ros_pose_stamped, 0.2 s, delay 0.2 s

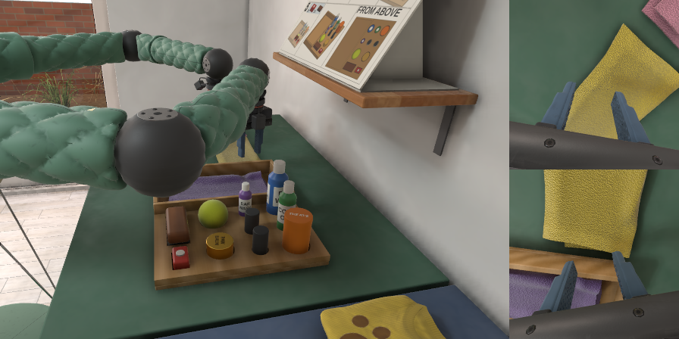R 820 -9 71, -1 0 -100, 93 36 -1, 45. L 757 157 72, -1 0 -100, 93 36 -1, 46. Base. Camera 587 -893 460, 24 86 -44, 97 -25 4
right_pose: {position: {x: 0.8199, y: -0.0087, z: 0.0713}, orientation: {x: -0.566, y: -0.824, z: 0.003, w: 0.002}}
right_gripper: {position: 0.0451}
left_pose: {position: {x: 0.7565, y: 0.1565, z: 0.0721}, orientation: {x: -0.567, y: -0.824, z: 0.003, w: 0.002}}
left_gripper: {position: 0.0458}
base: {forward: 0.0000, left: 0.0000, turn_left: 0.000}

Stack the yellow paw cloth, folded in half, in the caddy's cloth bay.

right_pose: {position: {x: 0.8245, y: 0.0121, z: 0.0597}, orientation: {x: -0.655, y: -0.755, z: 0.000, w: 0.002}}
left_pose: {position: {x: 0.7991, y: 0.1871, z: 0.0597}, orientation: {x: -0.653, y: -0.757, z: 0.003, w: 0.000}}
